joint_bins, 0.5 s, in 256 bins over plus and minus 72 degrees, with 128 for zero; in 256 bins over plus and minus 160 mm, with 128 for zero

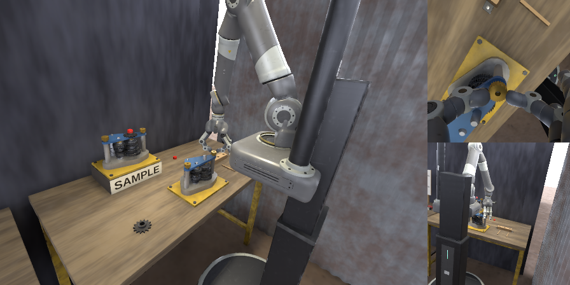R joints -21 25 -35 141 31 27 94, 390 -68 171, 0 0 -100, -84 -54 0, 21, tips 0 -24 158, 30 98 175, 0 20 160, -30 98 176. Torso joints 872. Base. Camera -158 665 589, 56 -74 -37, -77 -63 9

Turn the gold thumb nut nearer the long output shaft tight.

116 132 115 128 140 133 169 35 128 123 130 128 128 128 128 134 131 128 128 128 128 128 128 128
